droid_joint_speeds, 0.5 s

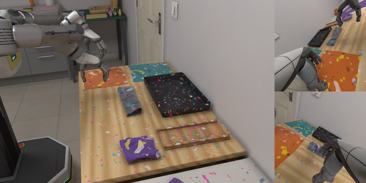R joints 90 86 -89 128 -115 54 -104, 517 -241 933, 0 14 -99, 100 0 0, 77, tips 11 4 134, 25 98 136, 6 98 135, -11 98 132. L joints 62 54 -59 138 51 -76 60, 536 69 933, 1 -3 -100, -82 57 -2, 69, tips 12 -9 134, 25 -94 135, 7 -93 135, -11 -94 131. Torso joints 633. Base. Camera 528 -1284 1427, 16 86 -49, 98 -20 -4

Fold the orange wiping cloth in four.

[0.00, -0.17, 0.03, -0.02, -0.09, 0.11, 0.14, 0.41, 0.000, 0.020, 0.000, -0.001, -0.008, 0.000, 0.000, -0.008, 0.000, 0.000, -0.008, 0.000, -0.03, -0.02, -0.02, -0.01, -0.09, -0.08, 0.13, 0.38, 0.000, -0.006, 0.000, 0.000, 0.004, 0.000, 0.000, 0.006, 0.000, 0.000, 0.004, 0.000, 0.000, 0.000, 0.000, 0.000]
